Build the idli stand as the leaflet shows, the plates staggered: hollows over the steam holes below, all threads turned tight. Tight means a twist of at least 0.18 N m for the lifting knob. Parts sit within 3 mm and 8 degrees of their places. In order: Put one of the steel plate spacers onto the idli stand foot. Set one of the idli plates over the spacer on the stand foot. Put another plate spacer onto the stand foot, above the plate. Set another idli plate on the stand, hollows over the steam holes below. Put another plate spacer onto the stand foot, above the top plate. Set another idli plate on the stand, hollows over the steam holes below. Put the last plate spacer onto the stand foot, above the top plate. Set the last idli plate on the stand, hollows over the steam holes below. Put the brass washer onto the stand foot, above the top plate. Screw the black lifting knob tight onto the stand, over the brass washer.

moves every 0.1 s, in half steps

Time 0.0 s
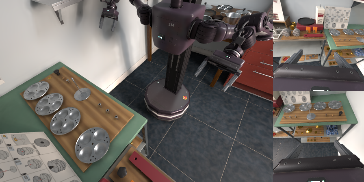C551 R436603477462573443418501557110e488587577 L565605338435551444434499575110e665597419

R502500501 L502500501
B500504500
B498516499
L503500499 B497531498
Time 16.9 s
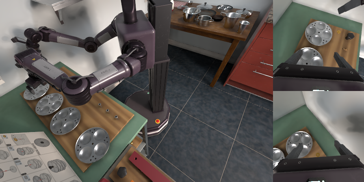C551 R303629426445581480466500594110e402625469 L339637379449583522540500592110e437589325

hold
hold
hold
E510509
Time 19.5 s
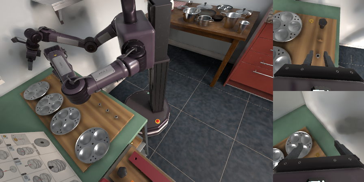C551 R303629426445581480466500594110e402625469 L358650411456585530557500582036e432595330

hold
hold
hold
L502510499
L503522497
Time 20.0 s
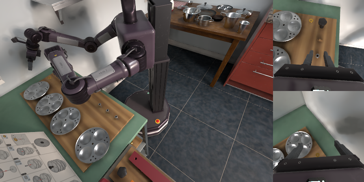C551 R303629426445581480466500594110e402625469 L358651411456585530557500582036e432596331

L503532497
L501536496500502500500
L500534498
L502524500
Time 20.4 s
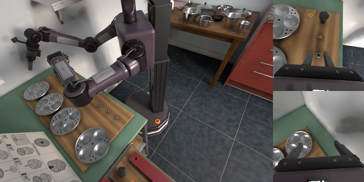C551 R303629426445581480466500594110e402625469 L358658411457585530558500582036e432599330

L504510501
L504502501
hold
L502498500500500500473
hold
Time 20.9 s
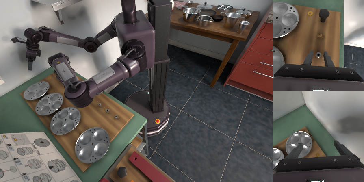C551 R303629426445581480466500594110e402625469 L358660411457585531558500582036e432600330

hold
hold
hold
hold
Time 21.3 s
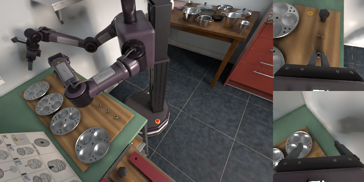C551 R303629426445581480466500594110e402625469 L358660411457585531558500582015e432600330

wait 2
L501482502500500500504
L504464501
L510444494500498500500
L518430486500496500500
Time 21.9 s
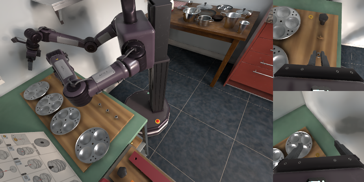C551 R303629426445581480466500594110e402625469 L359653410457585530557500582015e433597329

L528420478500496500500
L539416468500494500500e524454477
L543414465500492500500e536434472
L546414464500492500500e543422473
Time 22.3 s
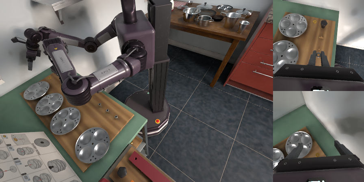C551 R303629426445581480466500594110e402625469 L366635403455584529553500585015e439586324

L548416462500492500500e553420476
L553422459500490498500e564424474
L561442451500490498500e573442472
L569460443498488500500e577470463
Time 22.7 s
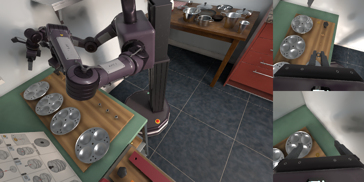C551 R303629426445581480466500594110e402624469 L378619394453584526547500588015e453570317

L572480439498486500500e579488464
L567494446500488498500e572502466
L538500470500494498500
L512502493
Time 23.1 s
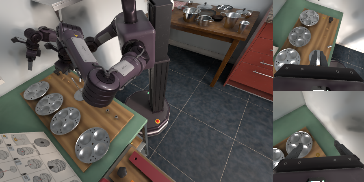C551 R303629425445581480465500594110e402624469 L391616382451584522540499592009e468570310

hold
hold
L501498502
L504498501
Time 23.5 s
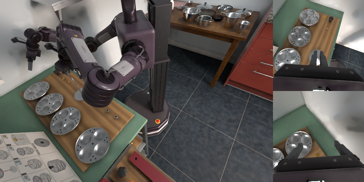C551 R303629426445581480466500594110e402624469 L390617383451585521540500592009e468570310

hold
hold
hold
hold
